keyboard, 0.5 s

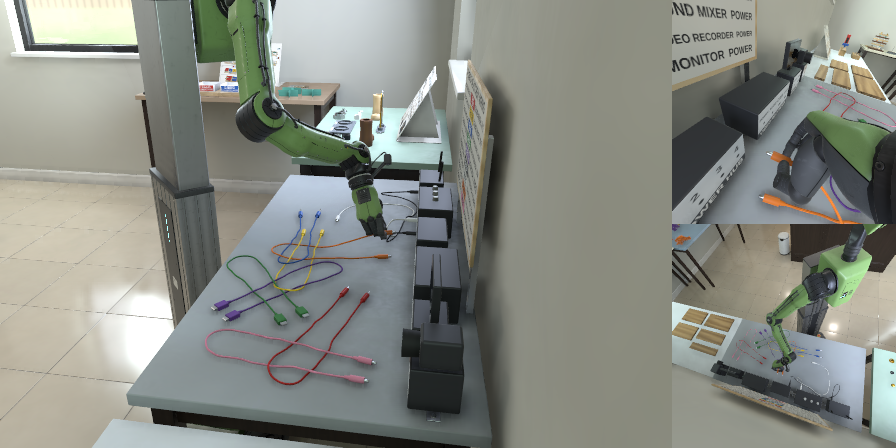R 123 582 1227, 37 93 5, -7 8 -99, 0, tips 18 36 106, 18 57 108, 7 46 62, -10 44 56. Base. Camera 663, 0 41 91, 100 0 0

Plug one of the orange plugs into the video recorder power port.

> w1 x1 B 25 -2 -7.9
